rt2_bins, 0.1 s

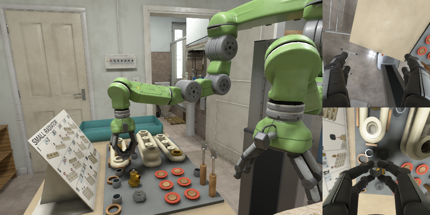R 575 -257 125, 0 1 -100, -98 21 1, 5, tips 19 -11 145, 18 10 145, -18 10 145, -18 -11 146. L 461 252 211, 0 0 -100, 0 -100 0, 126, tips 18 74 147, 18 -74 147, -18 -74 147, -18 74 147. Base. Camera 849 405 458, -55 -81 -21, -82 57 -2

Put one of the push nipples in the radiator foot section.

0 125 109 122 128 128 128 255 128 128 128 128 128 128 128 128 128 128 128 128 128 128 128 128 128 128 0 128 128 128 128 128 128 128 128 128 128 128 128 128 128 128
